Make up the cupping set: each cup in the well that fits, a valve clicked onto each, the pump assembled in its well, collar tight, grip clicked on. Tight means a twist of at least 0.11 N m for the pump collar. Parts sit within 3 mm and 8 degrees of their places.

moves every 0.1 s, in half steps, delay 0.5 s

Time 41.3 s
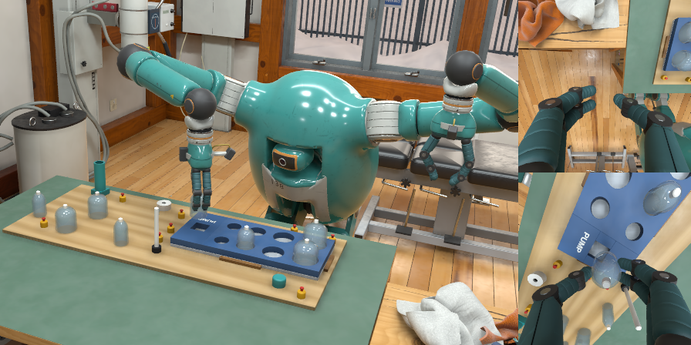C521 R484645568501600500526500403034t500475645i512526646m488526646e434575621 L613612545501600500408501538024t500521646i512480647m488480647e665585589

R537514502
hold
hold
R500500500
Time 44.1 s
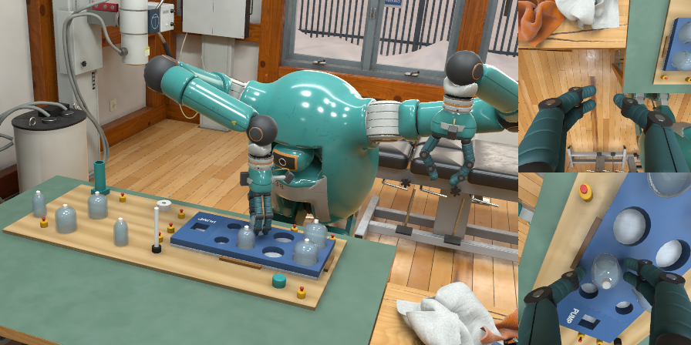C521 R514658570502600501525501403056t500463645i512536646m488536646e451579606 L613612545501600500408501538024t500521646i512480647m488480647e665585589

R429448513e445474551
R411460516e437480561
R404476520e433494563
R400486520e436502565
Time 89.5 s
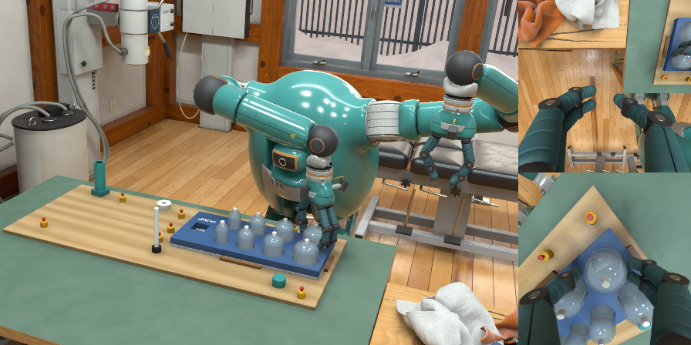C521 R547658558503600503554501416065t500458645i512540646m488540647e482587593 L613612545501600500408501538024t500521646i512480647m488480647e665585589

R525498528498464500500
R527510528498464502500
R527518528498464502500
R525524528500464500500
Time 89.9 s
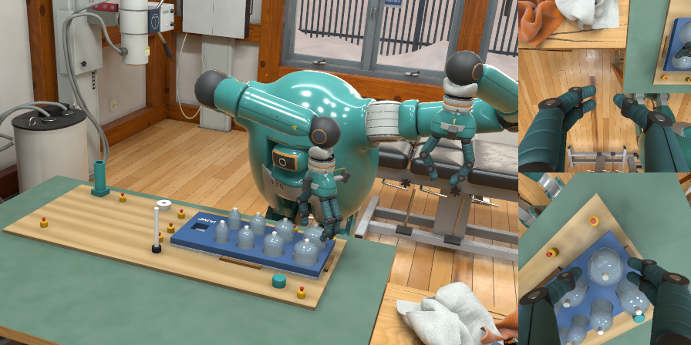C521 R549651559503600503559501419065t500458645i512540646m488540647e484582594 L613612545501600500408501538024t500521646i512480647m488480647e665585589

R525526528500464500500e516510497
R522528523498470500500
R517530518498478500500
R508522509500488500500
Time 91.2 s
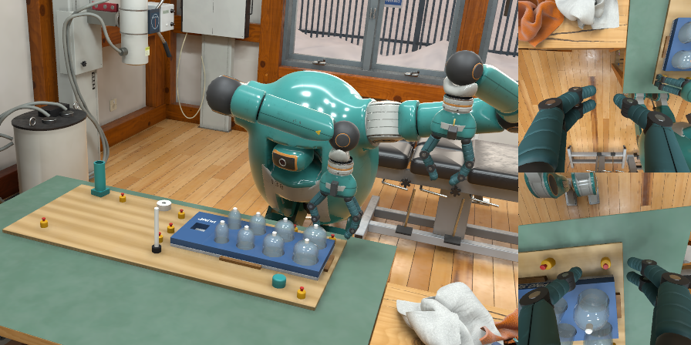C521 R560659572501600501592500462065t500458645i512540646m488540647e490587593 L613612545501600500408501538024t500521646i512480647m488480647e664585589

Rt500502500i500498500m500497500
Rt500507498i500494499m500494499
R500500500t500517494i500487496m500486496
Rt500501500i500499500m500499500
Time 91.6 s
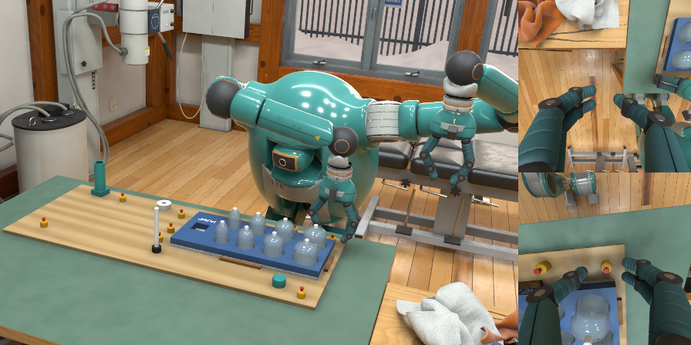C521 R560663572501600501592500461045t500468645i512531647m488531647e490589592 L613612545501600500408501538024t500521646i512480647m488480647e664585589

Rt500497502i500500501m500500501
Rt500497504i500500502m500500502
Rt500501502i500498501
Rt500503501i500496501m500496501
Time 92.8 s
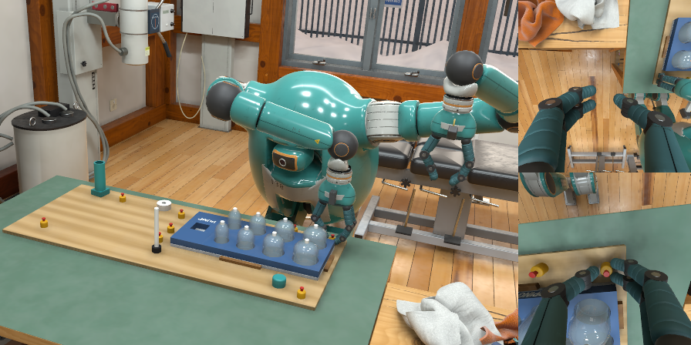C521 R560665572501600501592500461012t500485646i512515646m488514647e490590592 L613612545501600500408501538024t500521646i512480647m488480647e664585589

R500482500t500509496i500494497
R498460498i500493498m500493498
R493444493i500493498e491464509
R488436486500500498500t500506498i500495498m500494498
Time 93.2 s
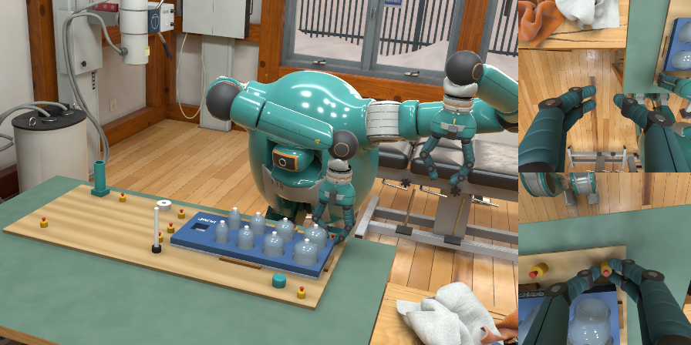C521 R560664572501600501592500461009t500487646i512513647m488512647e490590592 L613612545501600500408501538024t500521646i512480647m488480647e664585589

R478442475i500495498
R468450467497500496500
R461460458m500495498
R456468454497500496500
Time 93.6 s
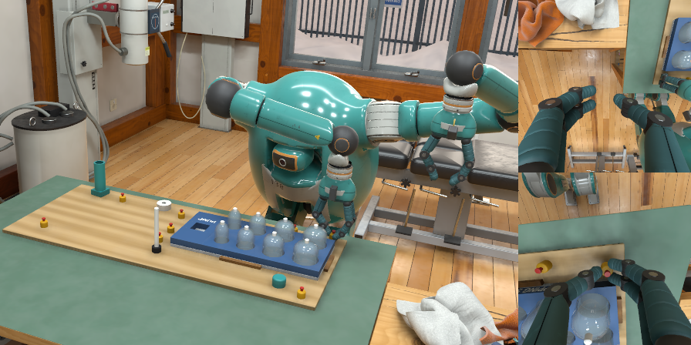C521 R560660572501600501592500462007t500488645i512513646m488512646e489588593 L613612545501600500408501538024t500521646i512480647m488480647e664585589

R464478463499500496500
R474484474
R488492486
hold
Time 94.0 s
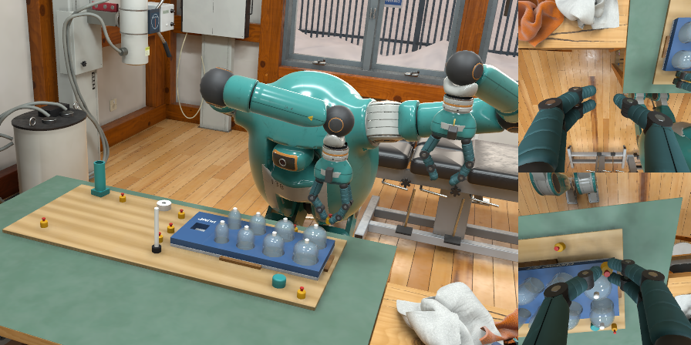C521 R554647565503600500592497462007t500488645i512512646m488511646e483581595 L613612545501600500408501538024t500521646i512480647m488480647e664585589

hold
hold
R500512502498500500500e500498500
R500522502498500502500e502500500
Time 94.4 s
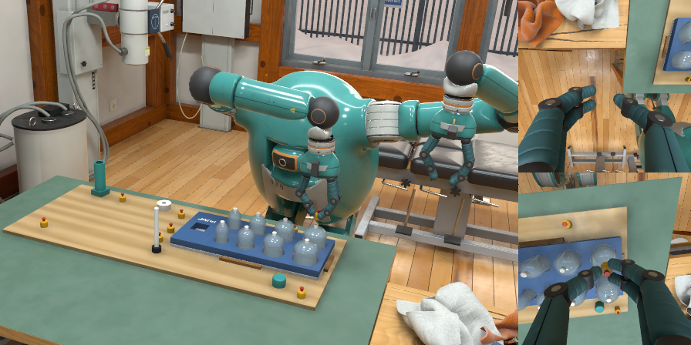C521 R547642559505600499592495462007t500488645i512512646m488512646e479582595 L613612545501600500408501538024t500521646i512480647m488480647e664585589

R500524500
R502520500
R500516500
R500512500
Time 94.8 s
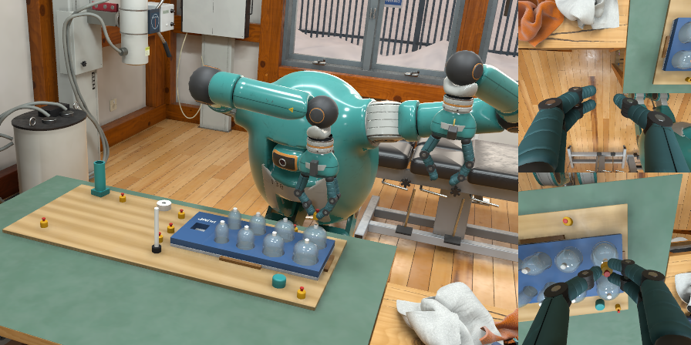C521 R547643558505600499592495462007t500488645i512512646m488512646e479581595 L613612545501600500408501538024t500521646i512480647m488480647e665585589

hold
hold
R500506500t500509496i500493497m500493497
R500514500t500514494i500489496m500489495
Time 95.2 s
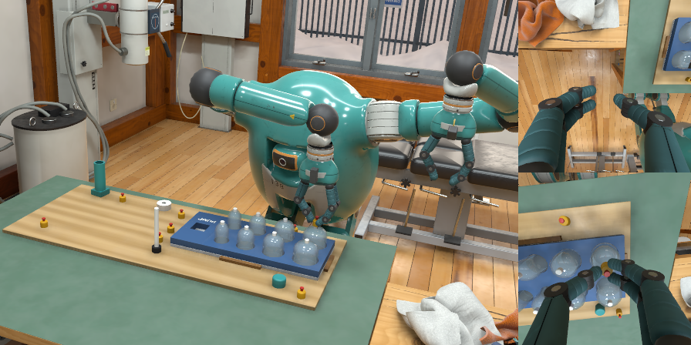C521 R547647558504600499592496462007t500488645i512512646m488512646e480583594 L613612545501600500408501538024t500521646i512480647m488480647e665585589

R500522500t500517492i500487495m500487494
R500530500t500520490i500485494m500484493
R500530500t500523488i500483493m500483493
Rt500523487i500483492m500482492
R500514500t500524487i500482492
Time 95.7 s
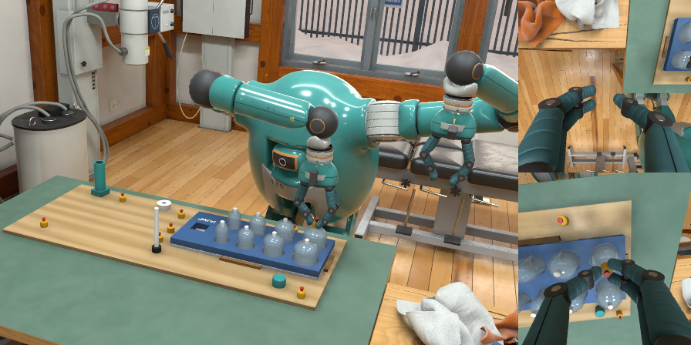C521 R547648558504600498592495462006t500488645i512512646m488511646e479584594 L613612546501600500408501538024t500521646i512480647m488480647e665585589

R500500500
R502490500
R502482500
R500482502t500518491i500485493m500485493
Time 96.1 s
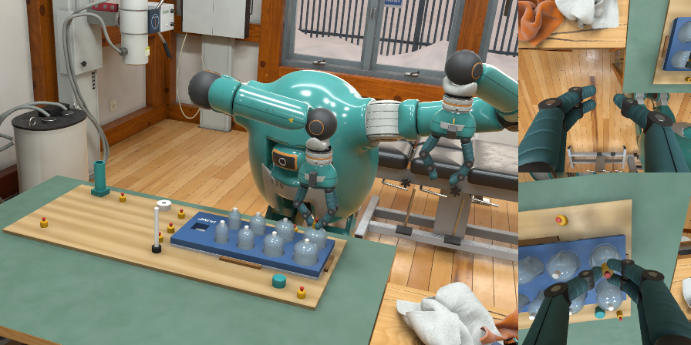C521 R547649558505600498592495461004t500489644i512511645m488510645e479584594 L613612546501600500408501538024t500521646i512480647m488480647e665585589

Rt500515493i500487495m500487495
hold
hold
R500510500
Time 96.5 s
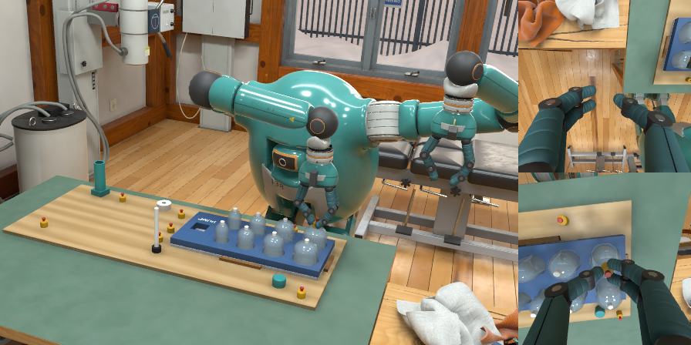C521 R547647558504600499592496462004t500490644i512512646m488510646e480583594 L613612545501600500408501538024t500521646i512480647m488480647e665585589

R500520500t500515493i500488495m500488495
R500516500t500514493i500489495e502500500
Rm500489495
Rt500515493m500488495
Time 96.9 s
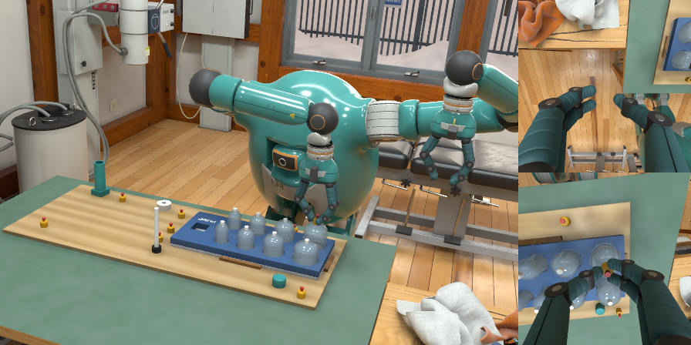C521 R547646558504600499592496462005t500489644i512512646m488511646e479583595 L613612545501600500408501538024t500521646i512480647m488480647e665585589

Rt500514494i500489496m500489495
Rt500510496i500492497m500492497
Rt500504499i500497499m500497499
Rt500499500i500501500m500501500
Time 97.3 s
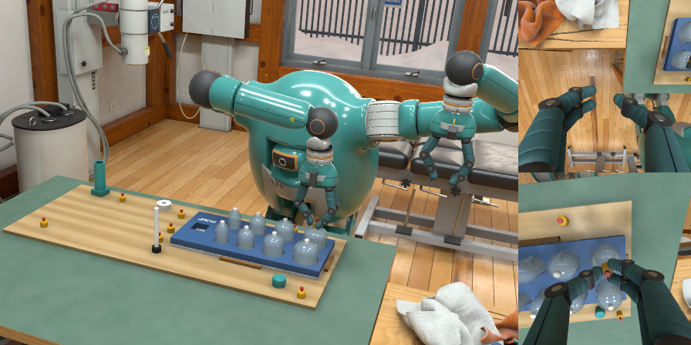C521 R547649558504600498592496462005t500489644i512512646m488511646e480583594 L613612545501600500408501538024t500521646i512480647m488480647e665585589

Rt500498500i500502500m500502500
Rt500497500i500503500m500503500
Rt500496500i500504500m500504500
Rt500493500i500507500m500507500
Rm500507500
Ri500503500m500504500
hold
R500496500
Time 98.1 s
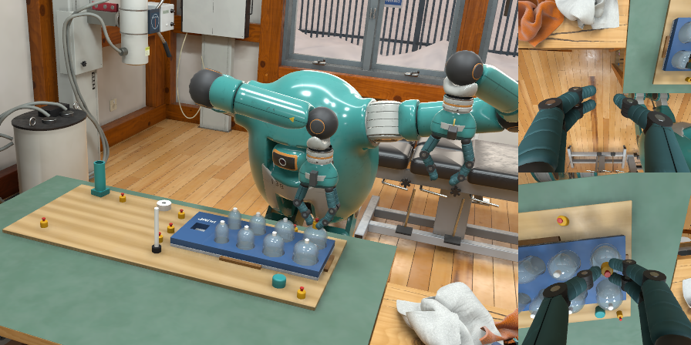C521 R547649558504600499592496462010t500486645i512514646m488513646e480583594 L613612545501600500408501538024t500521646i512480647m488480647e665585589

R499478504
R494458513
R487462531500502502500
R478480552
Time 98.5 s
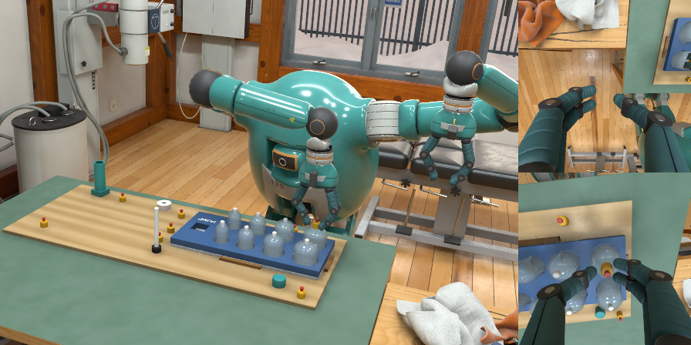C521 R547649558504600499592496462023t500480645i512520646m488520646e480583594 L613612545501600500408501538024t500521646i512480647m488480647e665585589

R469508572502500502500
R466532578505500503500e454492514
R469556572
R477566556502500502500
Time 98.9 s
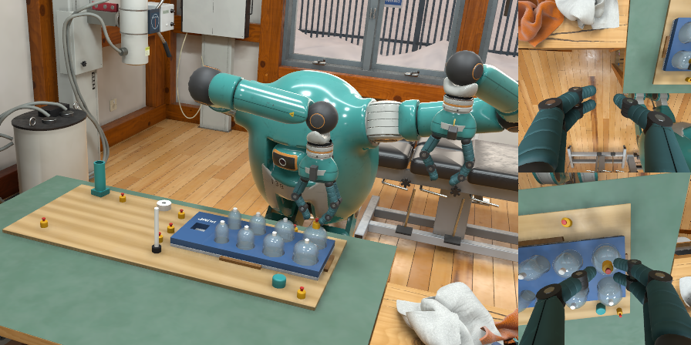C521 R546643560504600498592496461024t500480645i512520646m488520646e477580596 L613612545501600500408501538024t500521646i512480647m488480647e665585589

R485564533
R494548515
R499528506
hold
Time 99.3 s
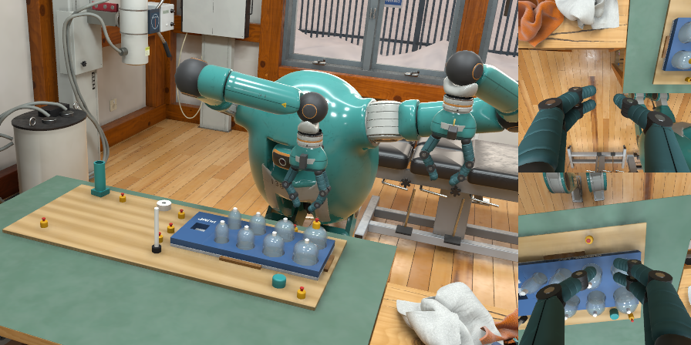C521 R541645574502600499592498461024t500480645i512520646m488520646e470578598 L613612545501600500408501538024t500521646i512480647m488480647e665585589

hold
hold
R500512498500498502500
R498526498
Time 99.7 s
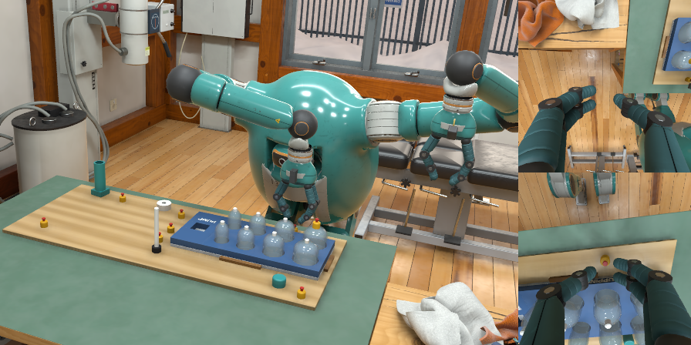C521 R537658582501600500592499461024t500480645i512520646m488520646e466583597 L613612545501600500408501538024t500521646i512480647m488480647e665585589

R498528498
R500520500
R500512500
hold
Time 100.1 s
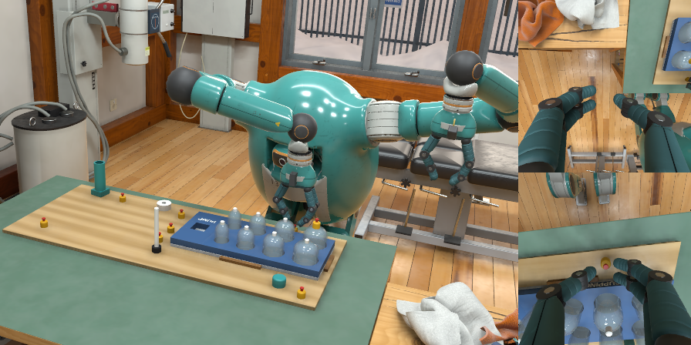C521 R537659582501600500592499461024t500480645i512520646m488520646e466583597 L613612545501600500408501538024t500521646i512480647m488480647e665585589

hold
hold
Rt500504500i500496500m500496500
hold
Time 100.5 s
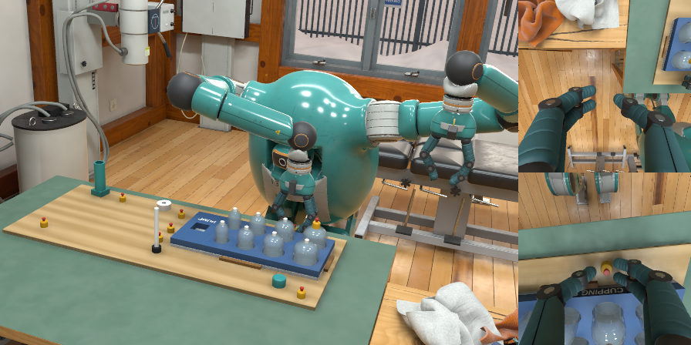C521 R537664582500600501592500462024t500480645i512520646m488520646e466587596 L613612545501600500408501538024t500521646i512480647m488480647e665585589

Rm500496500
Rt500504500i500496500m500496500
Rt500504500i500496500m500496500
Rm500496500
Rt500504500i500496500m500496500
Rt500499500i500496500
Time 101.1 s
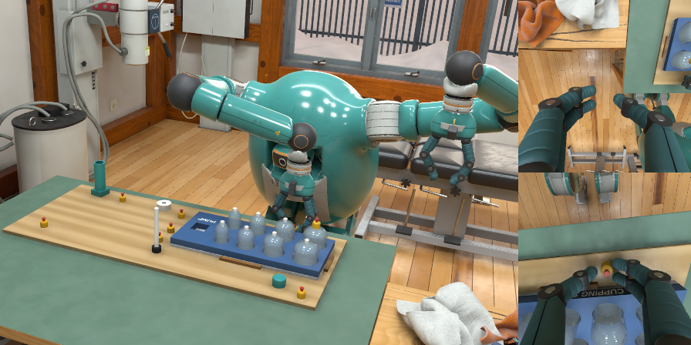C521 R537665582500600501592500462018t500483645i512517646m488517646e466587596 L613612545501600500408501538024t500521646i512480647m488480647e665585589

Rt500502499i500499499m500499499
Rt500506497i500497498m500496498
Rt500511496i500495498m500494498
Rt500510496i500494498m500494498
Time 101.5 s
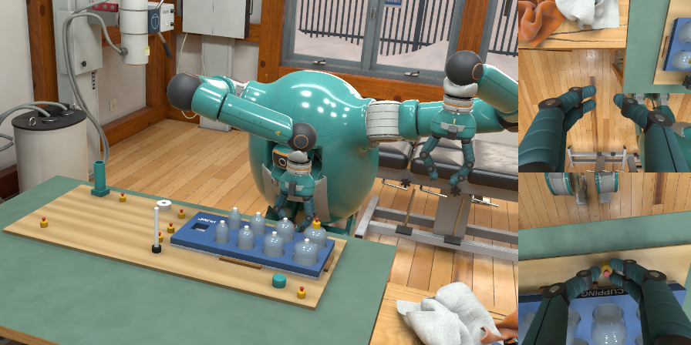C521 R537664582500600501592500462010t500486645i512514646m488513646e466587596 L613612545501600500408501538024t500521646i512480647m488480647e665585589

R500486498i500493498m500494498
R499462496i500491497m500493497e501472508
R496442486500504500500
R487430472500508498500
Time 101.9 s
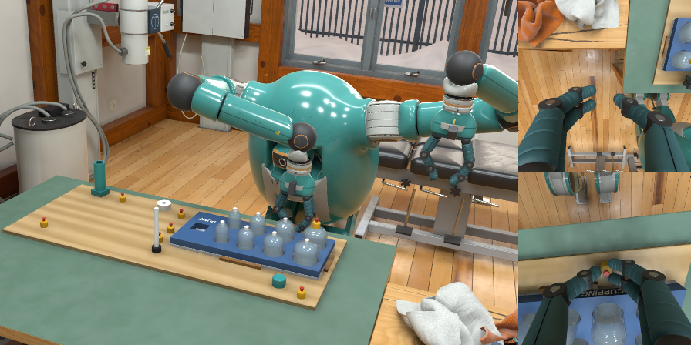C521 R537664582500600501592500462008t500487645i512513646m488512646e466587596 L613612545501600500408501538024t500521646i512480647m488480647e665585589

R478430453499510496500m500494498
R471434434497514494500
R471452436497514494500
R478472451499512496500
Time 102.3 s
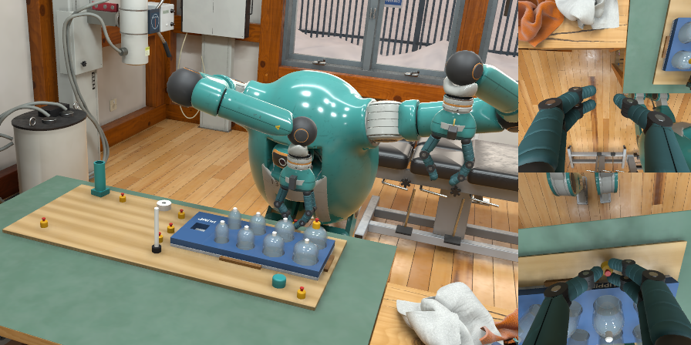C521 R536657581501600500592500461006t500489644i512513646m488511646e466582598 L613612545501600500408501538024t500521646i512480647m488480647e665585589

R487488470
R494496487498502500500
hold
hold
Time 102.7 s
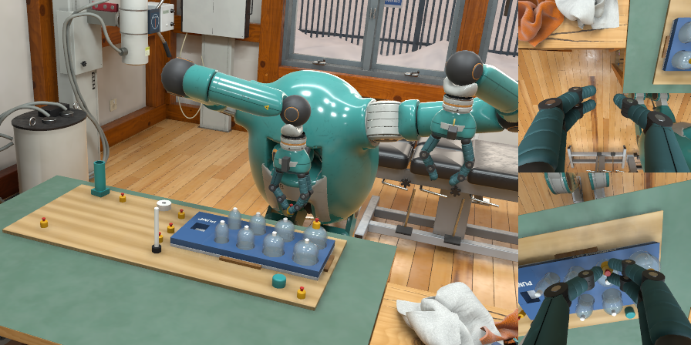C521 R531644569505600499588495452006t500489644i512513646m488510646e461579601 L613612545501600500408501538024t500521646i512480647m488480647e665585589

hold
R500512500500500498500e496498503
R502522502497500496500
R500524502
